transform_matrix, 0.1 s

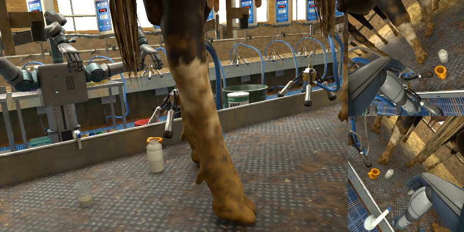R 433 -4 620, 0 0 -100, 96 26 0, 90, tips 15 -5 122, 21 100 120, 4 100 123, -12 100 120, -28 99 100. L 471 388 587, 0 -6 -100, -94 -34 2, 93, tips 15 9 122, 21 -102 119, 4 -104 123, -13 -105 119, -28 -102 98. Camera 1968 -396 664, -84 51 -21, 53 84 -9
right matrix: -0.265 0.964 -0.001 0.433 0.964 0.265 0.001 -0.004 0.001 0.000 -1.000 0.620; gripper: 0.090; thumb: 0.015 -0.005 0.122; index: 0.021 0.100 0.120; middle: 0.004 0.100 0.123; ring: -0.012 0.100 0.120; little: -0.028 0.099 0.100
left matrix: 0.342 -0.940 0.003 0.471 -0.938 -0.341 -0.064 0.388 0.061 0.020 -0.998 0.587; gripper: 0.093; thumb: 0.015 0.009 0.122; index: 0.021 -0.102 0.119; middle: 0.004 -0.104 0.123; ring: -0.013 -0.105 0.119; little: -0.028 -0.102 0.098

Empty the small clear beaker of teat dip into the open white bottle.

right matrix: -0.119 0.993 -0.001 0.434 0.993 0.119 0.001 -0.010 0.001 0.000 -1.000 0.625; gripper: 0.084; thumb: 0.015 -0.001 0.122; index: 0.021 0.099 0.120; middle: 0.004 0.096 0.123; ring: -0.012 0.096 0.120; little: -0.028 0.096 0.102
left matrix: 0.323 -0.946 0.023 0.509 -0.933 -0.323 -0.158 0.369 0.157 0.030 -0.987 0.574
